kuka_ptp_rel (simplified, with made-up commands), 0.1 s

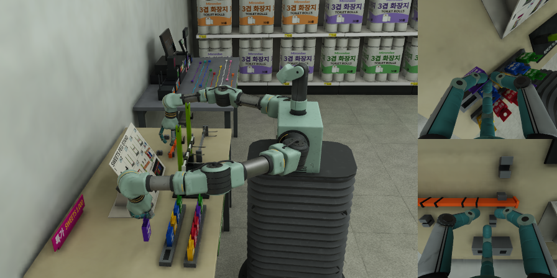R joints 94 29 -107 40 130 -91 -26, 682 -346 75, 11 0 -99, 45 89 5, 32, tips 0 -24 147, 20 12 147, -21 12 146. L joints 101 50 -110 52 -80 101 -121, 583 398 140, 3 -48 -88, 6 -88 48, 5, tips 0 16 147, 8 -4 146, -6 -3 146. Torso joints 264. Base. Camera 118 1583 1052, 16 -89 -44, -99 -16 -3

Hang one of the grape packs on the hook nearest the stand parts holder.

R: PTP_REL {A1 0.02, A2 -0.03, A3 0.01, A4 -0.08, A5 0.04, A6 -0.06, A7 -0.02}
R: GRIP(32.1)
L: PTP_REL {A1 2.00, A2 0.34, A3 -0.24, A4 4.64, A5 0.42, A6 -1.54, A7 4.81}
L: GRIP(0.0)
